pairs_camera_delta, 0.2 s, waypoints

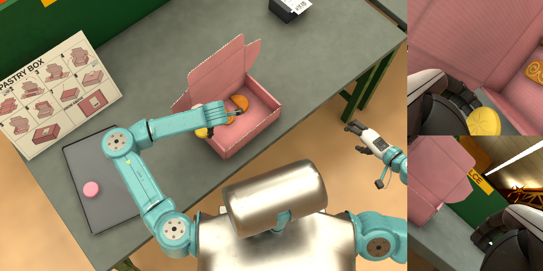R 490 9 1493, -27 -9 96, -50 -84 -22, 60, tips 15 9 124, 21 84 125, 5 84 125. L 0 -24 1510, 7 58 81, 55 66 -52, 49, tips 15 -13 124, 22 -76 126, 4 -77 125. Base. Camera 1527, -6 -40 -91

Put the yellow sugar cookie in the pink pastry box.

R: position x=+0 y=+0 z=+0 rotation rx=+0.0 ry=+0.1 rz=-0.4 grip=-1 thumb thumb_x=+0 thumb_y=+0 thumb_z=+0 index index_x=+0 index_y=+0 index_z=+0 middle middle_x=+0 middle_y=+0 middle_z=+0 | L: position x=+40 y=-26 z=+74 rotation rx=+7.7 ry=-2.0 rz=-4.0 grip=-15 thumb thumb_x=+1 thumb_y=-14 thumb_z=-2 index index_x=+0 index_y=+9 index_z=-1 middle middle_x=+0 middle_y=+5 middle_z=-1 | base forward=+0 left=+0 turn_left=+0.0
